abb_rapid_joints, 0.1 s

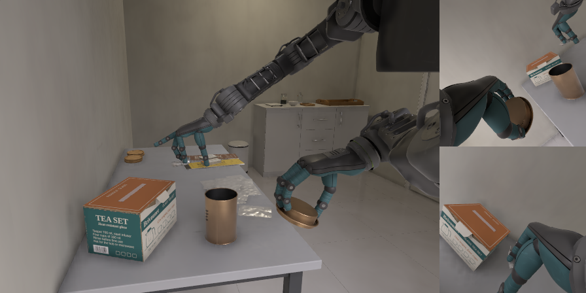R joints 6 75 -40 118 9 -47 77, 482 -384 180, 19 -4 -98, 97 -17 19, 54, tips 16 -21 120, 18 44 123, 4 52 123, -17 144 99. L joints 52 15 -119 125 -16 -110 110, 276 -29 182, 36 -4 -93, -93 8 -36, 64, tips 15 -7 124, 21 -85 125, 4 -87 125, -13 -81 122. Torso joints 464. Base. Camera 518 467 431, -16 -96 -24, -99 17 0
T_ROB_R: MoveAbsJ [6.3,75.2,-39.5,117.6,9.0,-46.8,77.4], vmax, fine, tool0;
T_ROB_R: g_MoveTo 54.0;
T_ROB_R: Set_thumb [15.9,-20.8,119.7];
T_ROB_R: Set_index [17.8,44.1,123.2];
T_ROB_R: Set_middle [4.1,52.4,122.9];
T_ROB_R: Set_ring [-17.3,143.7,99.3];
T_ROB_L: MoveAbsJ [51.7,15.1,-118.8,125.4,-16.1,-110.0,109.6], vmax, fine, tool0;
T_ROB_L: g_MoveTo 64.0;
T_ROB_L: Set_thumb [14.8,-6.9,124.4];
T_ROB_L: Set_index [20.7,-85.2,125.3];
T_ROB_L: Set_middle [4.4,-86.6,125.1];
T_ROB_L: Set_ring [-13.2,-81.0,121.6];
Set_torso [464.2];
Set_base [0.0,0.0,0.0];

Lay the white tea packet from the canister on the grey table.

T_ROB_R: MoveAbsJ [8.4,74.3,-39.0,109.6,10.1,-42.2,76.6], vmax, fine, tool0;
T_ROB_R: g_MoveTo 53.8;
T_ROB_R: Set_thumb [16.0,-20.7,119.7];
T_ROB_R: Set_index [16.9,47.8,124.4];
T_ROB_R: Set_middle [4.9,49.7,122.0];
T_ROB_R: Set_ring [-17.8,146.0,95.9];
T_ROB_L: MoveAbsJ [52.1,14.9,-118.4,125.2,-15.4,-109.2,109.1], vmax, fine, tool0;
T_ROB_L: g_MoveTo 49.3;
T_ROB_L: Set_thumb [18.6,-61.0,106.6];
T_ROB_L: Set_index [20.3,-52.7,118.6];
T_ROB_L: Set_middle [4.8,-68.1,120.9];
T_ROB_L: Set_ring [-12.4,-73.4,120.7];
Set_base [-0.1,0.0,0.0];
